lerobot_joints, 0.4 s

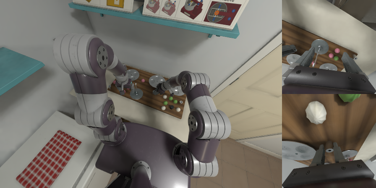R joints -16 39 37 71 53 32 -109, 506 38 53, 9 46 -88, -99 17 0, 30. L joints 11 6 11 130 1 25 -3, 357 245 196, 13 2 -99, -15 99 0, 90. Torso joints 782. Base. Head 18 57. Camera 9 22 764, 51 16 -84, 30 -95 0
{"right_j1.pos": -16.1, "right_j2.pos": 38.8, "right_j3.pos": 36.6, "right_j4.pos": 70.5, "right_j5.pos": 52.9, "right_j6.pos": 32.0, "right_j7.pos": -109.4, "right_grip.pos": 32, "left_j1.pos": 10.8, "left_j2.pos": 5.5, "left_j3.pos": 11.0, "left_j4.pos": 130.3, "left_j5.pos": 0.6, "left_j6.pos": 25.5, "left_j7.pos": -3.0, "left_grip.pos": 95, "t1.pos": 782.2, "forward.pos": 0.0, "left.pos": 0.0, "turn_left.pos": 0.0, "pan.pos": 17.6, "tilt.pos": 57.3}

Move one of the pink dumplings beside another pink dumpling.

{"right_j1.pos": -15.4, "right_j2.pos": 36.2, "right_j3.pos": 31.2, "right_j4.pos": 76.7, "right_j5.pos": 50.5, "right_j6.pos": 33.4, "right_j7.pos": -107.2, "right_grip.pos": 32, "left_j1.pos": 15.9, "left_j2.pos": 8.2, "left_j3.pos": 11.9, "left_j4.pos": 124.9, "left_j5.pos": 12.4, "left_j6.pos": 26.1, "left_j7.pos": -32.2, "left_grip.pos": 53, "t1.pos": 782.7, "forward.pos": 0.1, "left.pos": 0.0, "turn_left.pos": 0.0, "pan.pos": 17.6, "tilt.pos": 57.3}
